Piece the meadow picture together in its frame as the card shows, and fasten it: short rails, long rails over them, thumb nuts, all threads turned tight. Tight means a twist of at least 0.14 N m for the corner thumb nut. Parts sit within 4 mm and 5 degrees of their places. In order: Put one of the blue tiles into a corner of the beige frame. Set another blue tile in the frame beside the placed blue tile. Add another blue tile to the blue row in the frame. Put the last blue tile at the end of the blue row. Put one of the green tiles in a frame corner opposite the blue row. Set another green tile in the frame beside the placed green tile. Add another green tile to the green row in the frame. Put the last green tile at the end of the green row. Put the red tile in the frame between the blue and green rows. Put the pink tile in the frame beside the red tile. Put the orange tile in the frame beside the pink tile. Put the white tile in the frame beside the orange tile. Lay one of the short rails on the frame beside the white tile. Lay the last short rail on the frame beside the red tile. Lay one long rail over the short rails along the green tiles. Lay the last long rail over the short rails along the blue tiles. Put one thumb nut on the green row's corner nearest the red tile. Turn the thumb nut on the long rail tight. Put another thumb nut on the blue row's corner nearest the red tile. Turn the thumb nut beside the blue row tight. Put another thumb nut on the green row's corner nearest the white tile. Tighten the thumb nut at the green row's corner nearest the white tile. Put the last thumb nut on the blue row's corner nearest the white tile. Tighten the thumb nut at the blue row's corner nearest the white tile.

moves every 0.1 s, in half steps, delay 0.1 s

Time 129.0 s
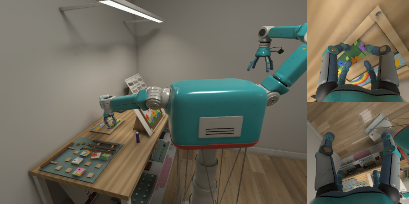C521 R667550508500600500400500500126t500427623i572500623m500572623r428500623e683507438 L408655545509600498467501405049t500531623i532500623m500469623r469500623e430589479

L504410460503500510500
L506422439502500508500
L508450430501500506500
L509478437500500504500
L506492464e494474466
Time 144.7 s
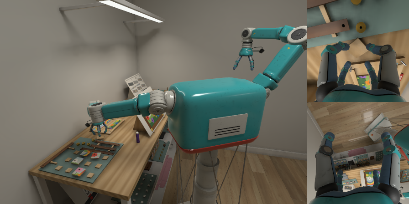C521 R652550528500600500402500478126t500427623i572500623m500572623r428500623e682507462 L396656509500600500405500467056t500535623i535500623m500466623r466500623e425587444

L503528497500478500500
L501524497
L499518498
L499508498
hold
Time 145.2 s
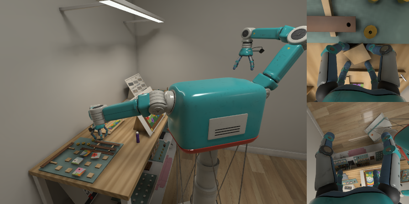C521 R652550528500600500402500478126t500427623i572500623m500572623r428500623e682507462 L396663509500600500411500454056t500535623i535500623m500466623r466500623e426591444

hold
hold
L503498503
L504498507
L503498510
L503498510
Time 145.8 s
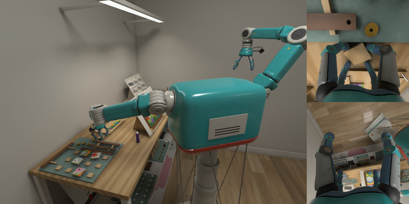C521 R652550528500600500402500478126t500427623i572500623m500572623r428500623e682507462 L397663510500600500411500454056t500535623i535500623m500466623r466500623e426591445

hold
L501496502
hold
hold
hold
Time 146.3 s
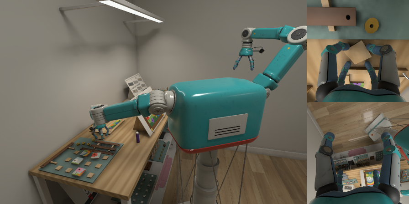C521 R652550528500600500402500478126t500427623i572500623m500572623r428500623e682507462 L397663511500600500411500454056t500535623i535500623m500466623r466500623e426592446

L499498498500512500500
L499496496500524500500
L498496494500528500500
L498496494500528500500
L499498496502518499500
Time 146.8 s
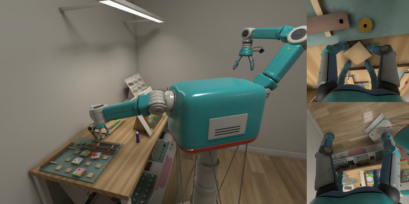C521 R652550528500600500402500478126t500427623i572500623m500572623r428500623e682507462 L397663510500600500405500469056t500535623i535500623m500466623r466500623e426591446

hold
hold
hold
Lt500492500i492500500m500508500r508500500
Lt500488500i488500500m500512500r512500500
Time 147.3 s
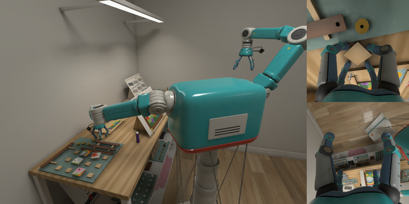C521 R652550528500600500402500478126t500427623i572500623m500572623r428500623e682507462 L396663510500600501403500474055t500535623i535500623m500466623r466500623e426591445

Lt500489500i488500500
Lt500497499i495500498m500505498r505500498
L502500499t500498498i494500497m500507497r506500497
Lt500493498i488500496m500512496r511500496
Lt500492498i487500496m500513496r513500496
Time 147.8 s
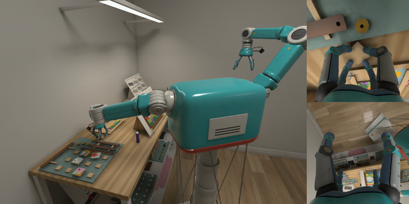C521 R652550528500600500402500478126t500427623i572500623m500572623r428500623e682507462 L396662510500600501403500474037t500525622i527500623m500474623r474500622e426591445

Lt500492498i485500496m500514496r514500496
Lt500491497i484500495m500516495r515500495
Lt500490496i483500494m500517494r517500494
Lt500489496i481500493m500518493r518500493
L499492498t500488495i480500492m500520492r519500492
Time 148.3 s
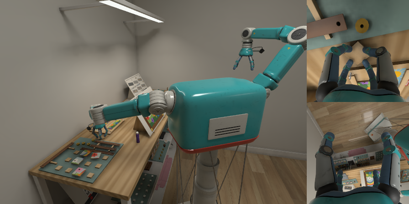C521 R652550528500600500402500478126t500427623i572500623m500572623r428500623e682507462 L396662510500600501403500474036t500524623i527500623m500474623r474500623e426591445

L499476498t500487494i479500491m500521491r521500491
L500450500t500486494i478500490m500522490r522500490
L502426499
L502424499
L500436500
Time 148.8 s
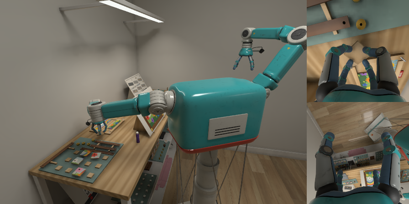C521 R652550528500600500402500478126t500427623i572500623m500572623r428500623e682507463 L397651510500600501403500474036t500524623i527500624m500474624r474500623e424586443

L500458500
L500480500
hold
hold
hold
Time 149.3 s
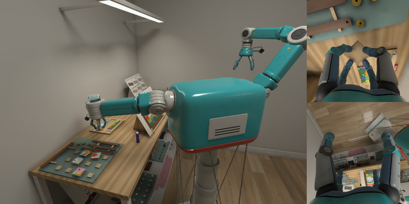C521 R652550528500600500402500478126t500427623i572500623m500572623r428500623e682507463 L397644510500600501403500474036t500524623i527500624m500474624r474500623e423581442

hold
L501474497
L504446494500502500500e496480489
L518422484500508500500e495464470
L535414466498512501500
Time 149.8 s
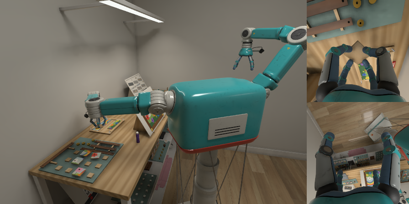C521 R652550528500600500402500478126t500427623i572500623m500572623r428500623e682507463 L397637509500600501403500475036t500524623i527500624m500474624r474500623e423579441

L557428442500518500500
L576456423500522500500
L586478414500522500500
L591490412499524498500
L595498410499524496500
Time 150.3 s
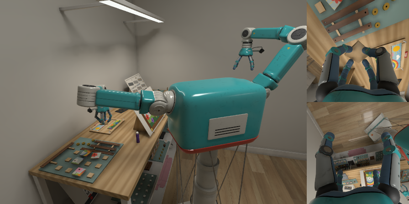C521 R652550528500600500402500478126t500427623i572500623m500572623r428500623e682507463 L415624491499600501400499493018t500516620i517500620m500484620r484500620e424557422

L593500411499522498500t500509505i511500506m500488506r488500506e570360484
L586498414499518498500i514500507m500486507r485500507
L557498442499512498500t500510505i513500507r486500507
L522498476
Li503500501m500497501
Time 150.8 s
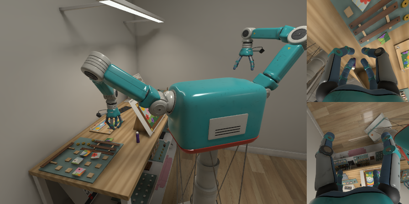C521 R652550528500600500402500478126t500427623i572500623m500572623r428500623e682507463 L435624472499600500400499509028t500521623i520500622m500480622r480500622e440525416

hold
L500498500
hold
L494504506t500508500i508500500m500492500r492500500
L482514523t500509500i509500500m500491500r491500500
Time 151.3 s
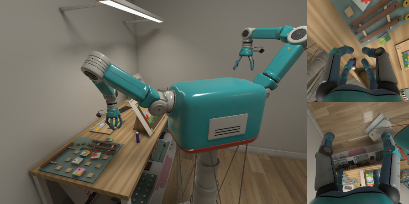C521 R652550528500600500402500478126t500427623i572500623m500572623r428500623e682507463 L435624472500600500400500509031t500522623i522500623m500478623r478500623e440524416

L467526542
L452536560500502500500r495500500
L443546571
L439554577
L442560573503502501500e464658537
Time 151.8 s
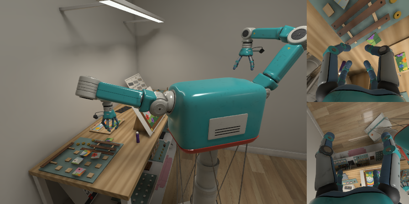C521 R652550528499600500402500478126t500427623i572500623m500572623r428500623e682507462 L423634487500600500401500510048t500531623i531500623m500469623r469500623e427547419

L453566563e484616547
L468566544501502502500
L482556523
L492534507501502502500
L498516501
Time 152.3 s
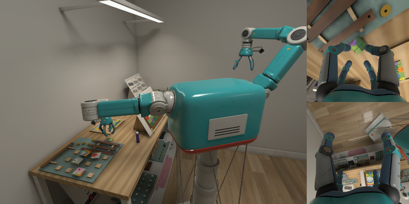C521 R652550528500600500402500478126t500427623i572500623m500572623r428500623e682508462 L414651499500600500401500511048t500531623i531500623m500469623r469500623e422577429

hold
hold
hold
hold
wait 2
L503510501489500504500
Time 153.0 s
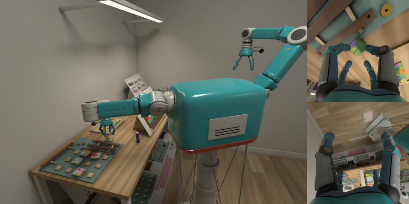C521 R652550528500600500402500478126t500427623i572500623m500572623r428500623e682508463 L414652499500600500401500512048t500531623i531500623m500469623r469500623e422579429

L503524503478500505500
L504534505478500505500
L505536503485500505500
L504530499492500502500
L501522497
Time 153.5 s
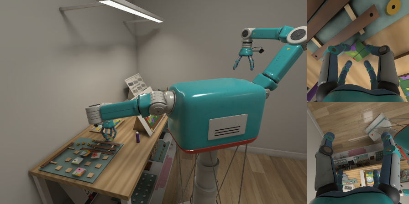C521 R652550528500600500402500478126t500427623i572500623m500572623r428500623e682508463 L415659500496599485401498512048t500531623i531500623m500469623r469500623e424586437

L499510498
hold
hold
Lt500495500i496500500m500504500r504500500
Li495500500r505500500
Lt500494500m500504500r505500500
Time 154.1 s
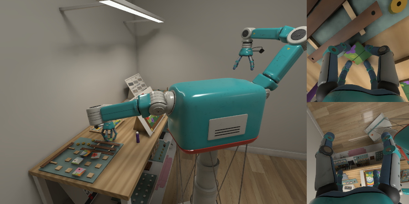C521 R652550528500600500402500478126t500427623i572500623m500572623r428500623e682508463 L415662499496599485401498512046t500529624i530500623m500470623r470500623e424588438

Lt500500499i501500500m500499500r505500500
Lt500494498i493500498m500507498r507500498
Lt500493497i491500497m500509497r508500497
hold
Lt500495498i491500497m500508497r508500497
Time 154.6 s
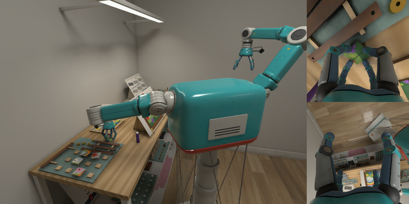C521 R652550528500600500402500478126t500427623i572500623m500572623r428500623e682508463 L415661499496599485401498512037t500524622i527500623m500473622r475500623e424588438

Lt500495498i489500497m500510497r509500497
Lt500494498i488500496m500511496r511500496
Lt500493498i487500496m500512496r512500496
L499500498t500492497i485500495m500514495r513500495
L499490498t500491496i484500494m500515494r515500494
L500478500t500492497i486500495m500513495r513500495
L501466502508500499500t500493498i487500496m500512496r512500496
L501460504516500497500t500494498i488500496m500511496r511500496
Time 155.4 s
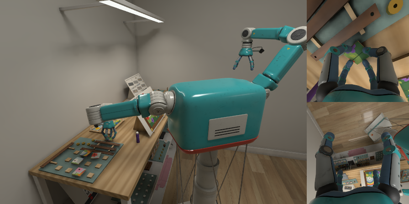C521 R652550528500600500402500478126t500427623i572500623m500572623r428500623e682508463 L415659500496599486401498512037t500524622i527500623m500473622r475500623e424587437

L503462501519500494500i489500496r510500496
L501466502521500493500m500510497
L500478500513500496500t500495498r509500497
Lt500496498i491500497m500508497r507500497
hold
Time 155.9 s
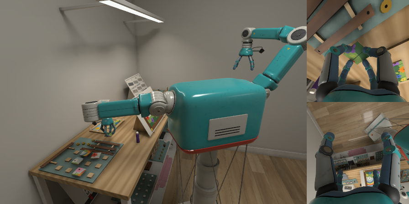C521 R652550528500600500402500478126t500427623i572500623m500572623r428500623e682508463 L415651500500600500401500512037t500524622i527500623m500473623r475500623e422579430

Li492500497
Lt500496499m500507498
Li491500497m500508497r508500497
Lt500495498i490500497m500509497
hold
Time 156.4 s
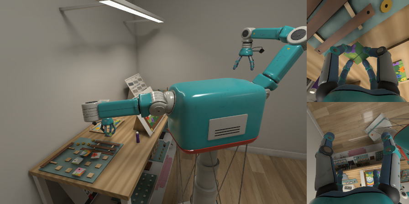C521 R652550528500600500402500478126t500427623i572500623m500572623r428500623e682508463 L415651500500600500401500512037t500524623i527500623m500474623r475500623e422579430

hold
L500494500
L500490500
L499488498
L500486500
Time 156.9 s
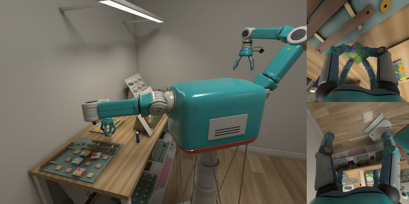C521 R652550528500600500402500478126t500427623i572500623m500572623r428500623e682508463 L415650500500600500401500512037t500524622i527500623m500474623r474500623e422579430

L500484500500502500500
L499482504500506500500
L496482508500518500500
L495482512499532498500
L496484514499544498500
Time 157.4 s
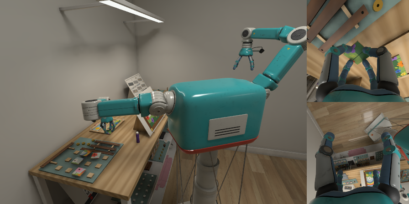C521 R652550528500600500402500478126t500427623i572500623m500572623r428500623e682508463 L414646502500600500402500522037t500524622i527500623m500474623r475500623e422578431

L495486516497552499500
L492488520497558499500
L491488524499564496500
L490490526499570496500
L490492528499574496500
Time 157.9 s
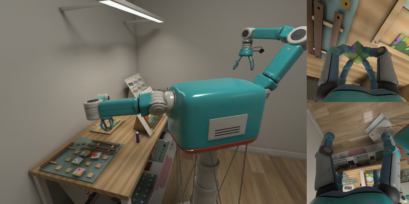C521 R652550528500600500402500478126t500427623i572500623m500572623r428500623e682508463 L413643507502600498427502568037t500524622i526500623m500474623r475500623e423579436

L490494528499580496500
L490494528499582496500
L488496529501584496500
L488498529500586494500
L490498528500588494500
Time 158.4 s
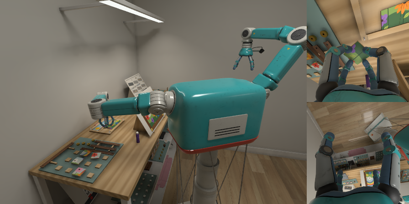C521 R652550528500600500402500478126t500427623i572500623m500572623r428500623e682508462 L410642515503600496493505600037t500524622i524500622m500474623r475500622e424583446

L490498528500588494500
L490500526500588494500
L490502528501586491500
L490504528501584491500
L490506528502582493500
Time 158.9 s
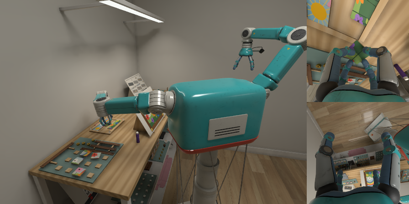C521 R652550528500600500402500478126t500427623i572500623m500572623r428500623e682508462 L407643523505600493568502574037t500524622i518500620m500474622r477500622e427584457

L490510526502580493500
L491512524501576491500
L492514521501570491500
L493514517502564493500
L495516512502560493500t500496499i502500501m500507498r504500499
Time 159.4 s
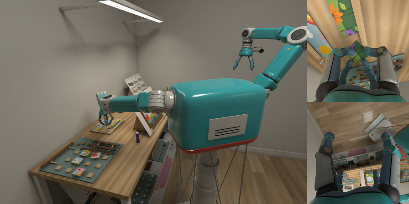C521 R652550528500600500402500478126t500427623i572500623m500572623r428500623e682508462 L405647530506599490599495512037t500524622i518500620m500474622r477500622e433586469

L497518509502554493500t500497499i504500501m500505498r503500499
L498518507503544495500
L497516505501536497500
L499514503499520498500
L500512500
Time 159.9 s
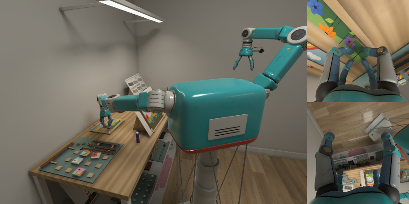C521 R652550528500600500402500478126t500427623i572500623m500572623r428500623e682508463 L404652532506599489595491471037t500524622i521500621m500474622r477500622e438587477

L502512499
L499510498502500499500
L499508498
L499506498500500500500
L502502499
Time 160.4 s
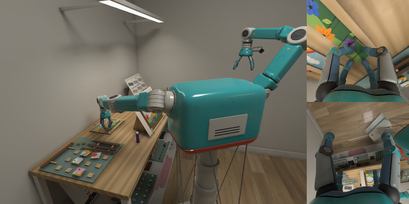C521 R652550528500600500402500478126t500427623i572500623m500572623r428500623e682508463 L403655532506599489595491470037t500524622i521500621m500474622r477500622e440589479

hold
hold
hold
hold
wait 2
L496502495504502499500
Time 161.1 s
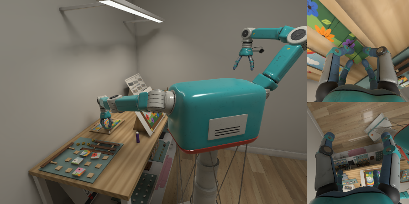C521 R652550528500600500402500478126t500427623i572500623m500572623r428500623e682508463 L404656533506599489595491470037t500524622i521500621m500474622r477500622e440589479

L495508491508504498500
L498510492
L499508496
L502506499502500499500
hold
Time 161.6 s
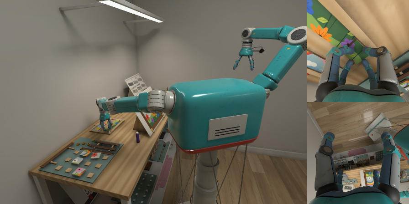C521 R652550528500600500402500478126t500427623i572500623m500572623r428500623e682508463 L403658531507599492594491468037t500524622i521500621m500474622r477500622e438590476

L503500501
L503498503
L504500501504500499500
L501500497510500497500
L499502496511500496500
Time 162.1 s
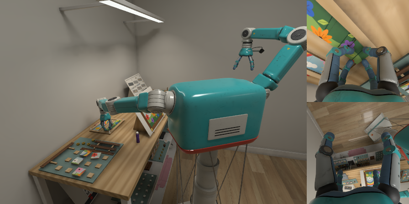C521 R652550528500600500402500478126t500427623i572500623m500572623r428500623e682508463 L404659532508600495594491468037t500524622i521500621m500474622r477500622e438591475

L499502496510500497500
hold
hold
hold
hold
Lt500498499m500504499r501500500
